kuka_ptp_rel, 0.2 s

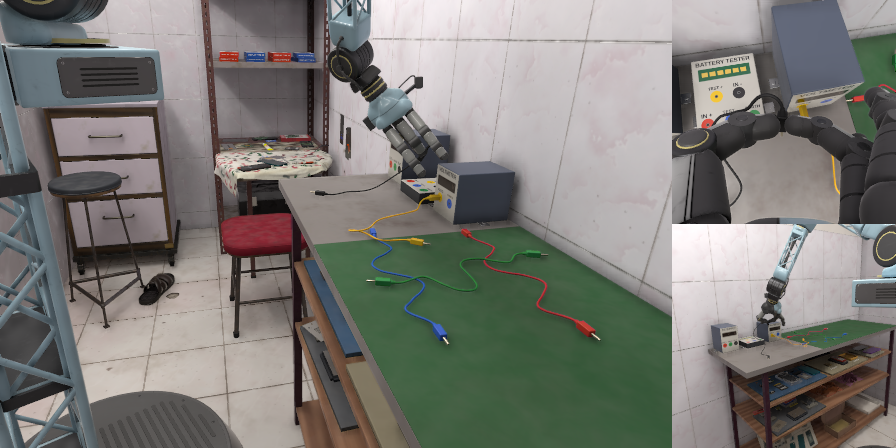R joints 33 52 30 117 54 -45 47, 753 -191 993, 50 -42 -76, -61 -79 3, 4, tips 0 -16 158, 30 94 176, 0 11 162, -30 94 177. Torso joints 687. Camera -100 -922 1242, 58 72 -37, 78 -62 2

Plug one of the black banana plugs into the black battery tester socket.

PTP_REL {A1 -6.08, A2 3.96, A3 -0.62, A4 -5.70, A5 4.68, A6 -11.33, A7 5.65}
GRIP(0.0)
SET_thumb({thumb_x 0.0, thumb_y 3.1, thumb_z -2.0})
SET_middle({middle_x 0.0, middle_y -4.0, middle_z -4.0})
